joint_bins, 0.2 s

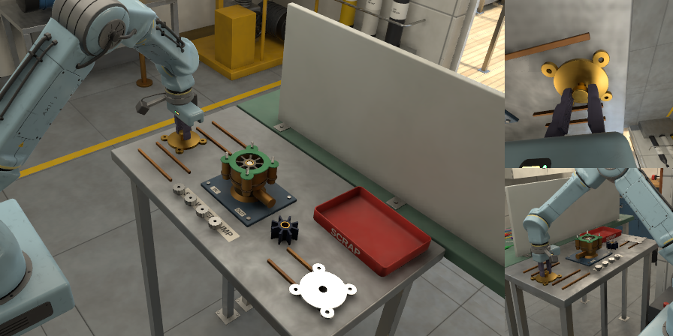R joints 8 39 30 98 -40 58 17, 579 111 28, 0 0 -100, 0 100 0, 23. Torso joints 478. Base. Camera 31 -811 717, 52 61 -60, 78 -63 4

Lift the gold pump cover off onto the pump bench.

128 128 128 128 128 128 128 120 128 128 128 128
